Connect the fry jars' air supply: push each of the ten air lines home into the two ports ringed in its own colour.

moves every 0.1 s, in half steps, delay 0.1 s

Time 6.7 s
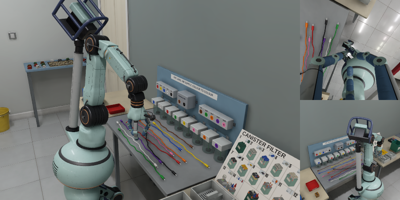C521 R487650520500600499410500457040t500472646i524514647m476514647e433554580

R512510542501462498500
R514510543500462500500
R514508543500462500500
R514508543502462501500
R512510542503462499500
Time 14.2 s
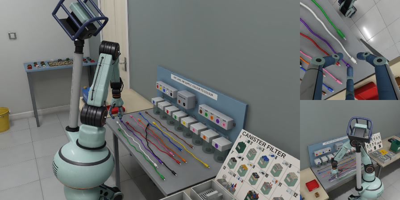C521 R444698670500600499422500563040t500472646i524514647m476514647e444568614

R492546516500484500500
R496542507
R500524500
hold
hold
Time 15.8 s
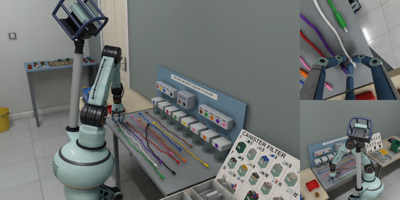C521 R444710675500600500415500552015t500481645i512507643m488507643e445576625

R508504506
R504506504
R504510502t500499500
R502512501
R500512500
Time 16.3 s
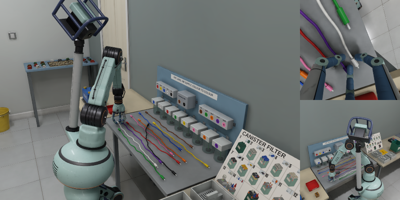C521 R446712677500600500415500552027t500478647i519511646m481511646e446578627

R500510500
R500500500
hold
hold
hold
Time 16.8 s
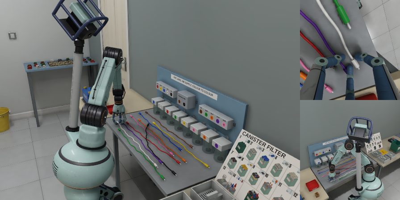C521 R446713677500600500415500552028t500478646i519511646m481511646e446578627

hold
hold
hold
R499506502
R499510502
R500500500
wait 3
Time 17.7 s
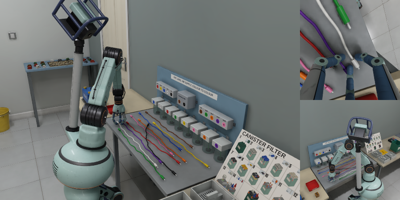C521 R446713677500600500415500552028t500478646i519511646m481511646e446578627

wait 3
R500506500
R500510500
R500500500
hold
hold
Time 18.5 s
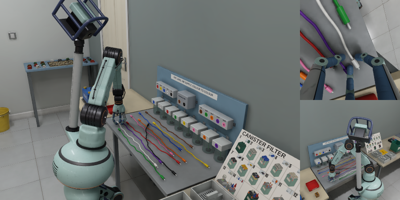C521 R446713677500600500415500552028t500478646i519511646m481511646e446578627

hold
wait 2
R497492501t500493500i505503500m495503500
R496482500t500492500
R495480497499500502500t500495500
R497482496t500499500
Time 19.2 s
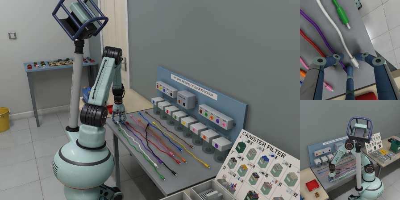C521 R446711677500600500415500552038t500472647i523513646m477514646e446577625

hold
hold
hold
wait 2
R500502500t500505500i496498500m504498500
R499506502
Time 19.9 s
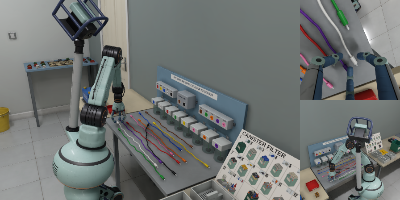C521 R445709676499600500415500552040t500472647i524514646m476514646e445576625

R501510503t500505500i496498500m504498500
R502512501t500506498i493496497m507496497
R502512501501498498500t500501500i499499500m500499500
R500510500t500506498i492495497m508495497
R499510502t500499501i501501502m499501502
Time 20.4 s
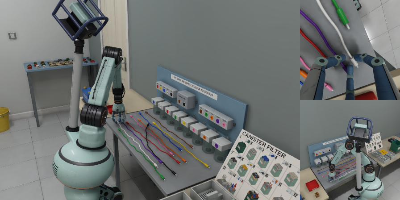C521 R446712677500600500414500552026t500479646i518510645m482510645e446578627

R502512501t500506498i492496497m508496497
R502512501t500497502i504502502m496502502
R500512500t500497501
R500500500t500494502i506503502m495503502
R500500500t500494502m495504502
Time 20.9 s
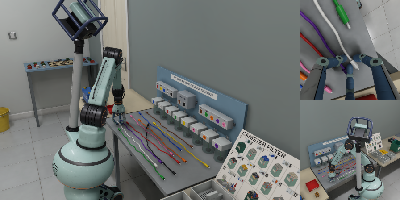C521 R446713677500600500414500552020t500482645i516509645m484509645e446579628

Rt500495502i505503502m495503502
hold
hold
hold
R498492499t500491501i508505501m492505501
R496482498t500490501m491505501
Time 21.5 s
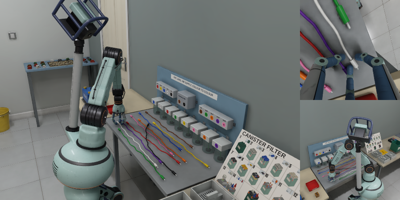C521 R446713677500600500414500552031t500477647i520512647m480512647e446578627

R496480498499500502500t500496500i504502500m496503500
R496484498t500501499i500500499m501500499
R500490500i498499499m502499499
R500496500t500502499
hold
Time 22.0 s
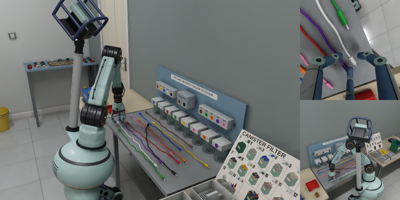C521 R445709677499600500414500552042t500471647i525514647m475515647e445576625

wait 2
R500502500t500505500i495497500m504497500
R502506501500498500500
R504510502t500505500m504497500
R505510503t500504499i494496498m506496498
R504510502500498500500t500514494i482490491m518490491
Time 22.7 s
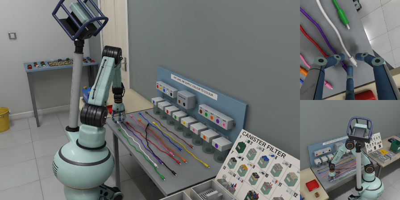C521 R445710677499600500414500551031t500477646i520512647m479512647e446577626

R502512501t500505498i492496497m507496497
R502512501501498498500t500496502i505503503m496503503
R500500500500500500500i511506506m491506506
R499496502500500500500i510505504m493505504
Ri504502501m497502501
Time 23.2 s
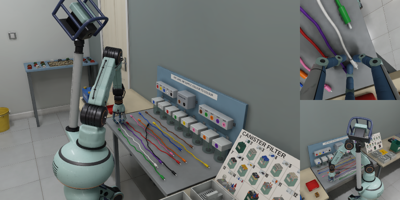C521 R446712677499600500413500550025t500479646i518510647m482510647e446578627

R500500500i500500499
Rm500500499
Ri499500500
hold
R502504501
R502508501500498500500
R500510500
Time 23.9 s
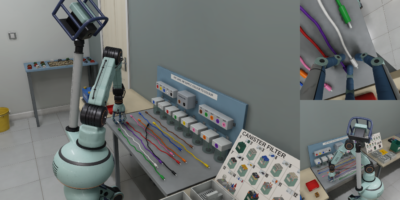C521 R446713677500600500413500549028t500478647i519511647m481511646e446578627

R500512500
R500500500
hold
hold
hold
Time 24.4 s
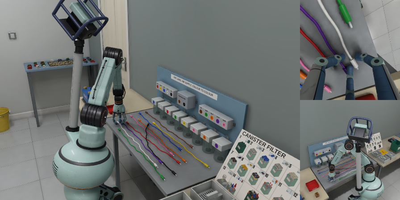C521 R446713677500600500413500549028t500478647i519511647m481511646e446579628

hold
hold
Ri500499500
R500504500
R500508500
R500512500
R500500500
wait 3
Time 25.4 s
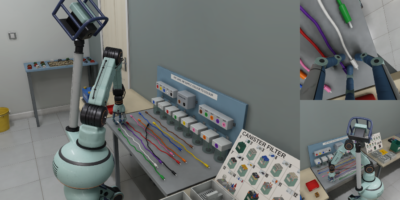C521 R446713677500600500413500549028t500478647i519511647m481511646e446579628

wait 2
Rt500505500i495498500m503498500
R501502498
R502502496t500505500i495498500m504498500
R502502496t500505500i496497500m504498500
Rt500505500i496497500
Rt500505500i501499500m499501500
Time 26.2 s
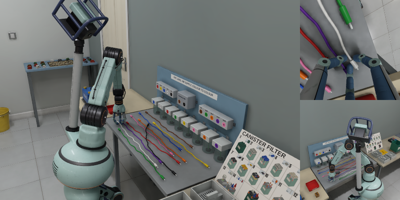C521 R446713677500600500413500549017t500485647i514509647m484509647e446578627

Rt500505500
Rt500506500
Rt500506500
Rt500506500
Rt500506500
